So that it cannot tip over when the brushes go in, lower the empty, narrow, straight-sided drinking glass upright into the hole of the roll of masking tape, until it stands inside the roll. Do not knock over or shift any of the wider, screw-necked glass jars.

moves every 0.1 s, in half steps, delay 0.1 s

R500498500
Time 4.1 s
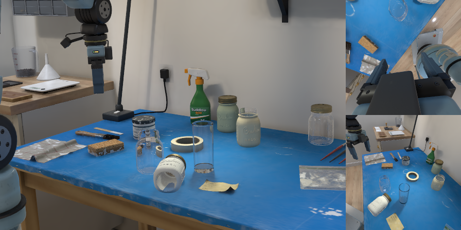C514 R444582667500600500512500401094e397465585

R513500500
R534504502
R558508501
R579512503
R594516502
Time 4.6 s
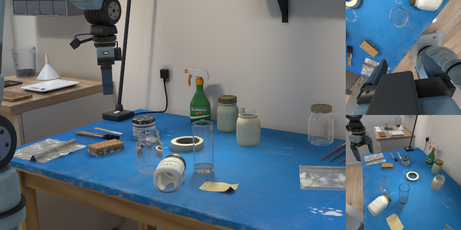C514 R455584668500600500512500401094e401467590

R601516503
R603516502
R603516502
R603518502
R603518502
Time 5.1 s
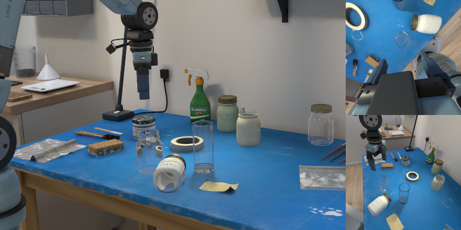C514 R482589668500600500512500401094e416472601

R601522503
R601524503
R599530504
R597536503
R583544503
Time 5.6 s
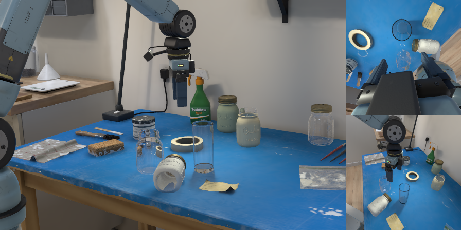C514 R508597669499600500512500401094e433481610

R567546501
R547540502
R529532502
R513518500
R504506500
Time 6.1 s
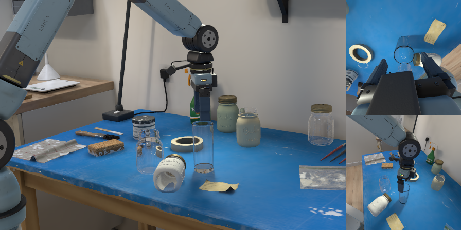C514 R520607670500600500512500401094e443488615

hold
hold
hold
hold
R497496499
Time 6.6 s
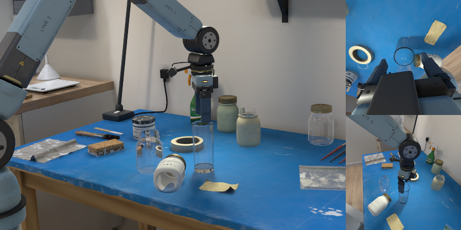C514 R520607670500600500512500401094e443488615

R497494499
R497494499
hold
hold
R498500501
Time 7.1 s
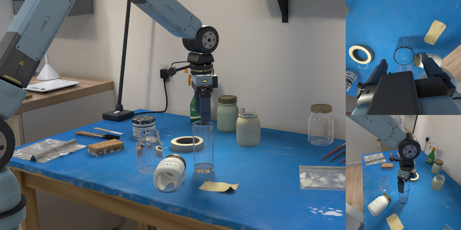C514 R520606669500600500512500401094e443488615

R497510499
R497524499
R499536498
R499544498
R496542497
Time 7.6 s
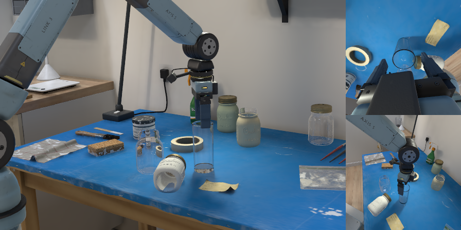C514 R520614669500600500512500401094e446491617

R496536497
R497522499
R498514501
R498506501
hold
